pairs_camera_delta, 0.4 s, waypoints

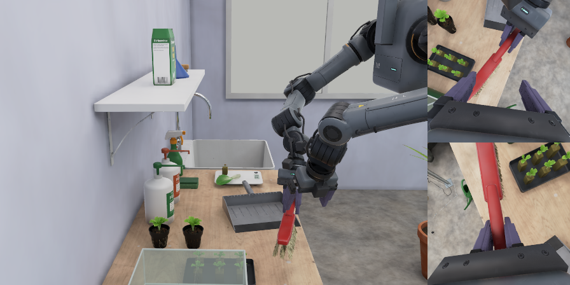R 237 206 1240, -11 98 -13, -96 -7 27, 26. L 247 160 1090, -10 70 71, 98 -6 19, 94. Base. Camera 688, -1 -96 -27

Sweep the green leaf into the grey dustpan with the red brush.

R: position x=+0 y=+0 z=+0 rotation rx=-1.1 ry=-0.1 rz=+0.3 grip=-26 | L: position x=-1 y=+0 z=+0 rotation rx=+0.2 ry=+0.3 rz=+0.0 | base forward=+1 left=-15 turn_left=+0.0
